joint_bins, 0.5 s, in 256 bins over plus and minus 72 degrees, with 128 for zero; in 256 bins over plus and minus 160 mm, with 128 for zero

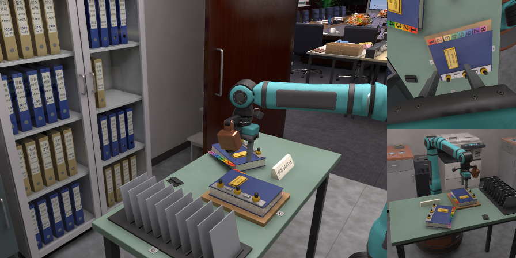R joints -28 -12 106 0 86 -76, 483 221 162, 0 0 -100, -97 -24 0, 60. Base. Camera -248 1011 695, 72 -58 -38, -62 -78 0

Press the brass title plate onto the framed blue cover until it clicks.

128 128 126 128 130 128 139 128 128 128
